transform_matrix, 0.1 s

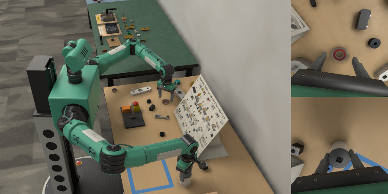R 634 -366 54, 1 0 -100, -58 -81 0, 55. L 540 278 37, 0 1 -100, -87 50 0, 74. Base. Camera 497 -1443 1325, -4 80 -60, 100 5 -1
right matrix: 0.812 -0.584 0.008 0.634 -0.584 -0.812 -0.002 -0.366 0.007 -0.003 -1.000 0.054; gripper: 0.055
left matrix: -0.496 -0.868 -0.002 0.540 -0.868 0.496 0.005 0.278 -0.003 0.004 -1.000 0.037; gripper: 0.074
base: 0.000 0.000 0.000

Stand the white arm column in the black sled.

right matrix: 0.817 -0.577 0.007 0.632 -0.577 -0.817 -0.001 -0.363 0.006 -0.003 -1.000 0.063; gripper: 0.045
left matrix: -0.496 -0.868 -0.002 0.540 -0.868 0.496 0.006 0.278 -0.004 0.005 -1.000 0.037
